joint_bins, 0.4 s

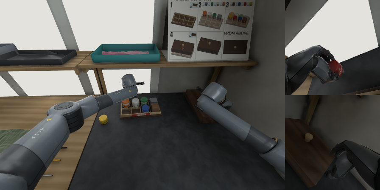R joints 32 58 -34 103 22 -105 98, 595 -406 103, 5 -11 -99, 36 -93 12, 62, tips 16 7 124, 27 86 125, 6 86 124, -13 40 67. L joints 71 29 -74 55 34 -60 79, 809 144 72, 17 6 -98, -92 -35 -18, 42, tips 17 -16 123, 26 -75 125, 6 -75 125, -13 -42 57. Torso joints 577. Base. Head 3 38. Camera 137 4 565, 79 4 -62, 5 -100 0

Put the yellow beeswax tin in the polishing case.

128 128 128 128 128 128 128 166 128 128 128 128 128 128 128 128 128 128 128 128 124 145 130 170 98 104 156 73 128 128 128 128 128 128 128 128 128 128 128 128 128 128 128 128 128 128
